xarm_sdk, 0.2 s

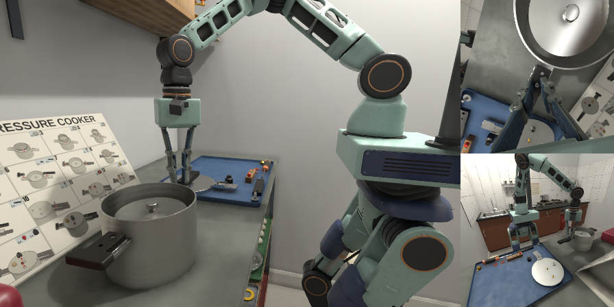R 498 207 935, 0 0 -100, 75 66 0, 16. Base. Camera 235 719 1124, 25 -94 -23, -97 -26 2
arm.set_servo_cartesian([497.6, 206.8, 935.1, -179.9, -0.3, 131.5])
arm.set_gripper_position(98)
base.move(0.0, 0.0, 0.0)

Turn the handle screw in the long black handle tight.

arm.set_servo_cartesian([497.4, 206.7, 934.1, -180.4, -0.5, 161.2])
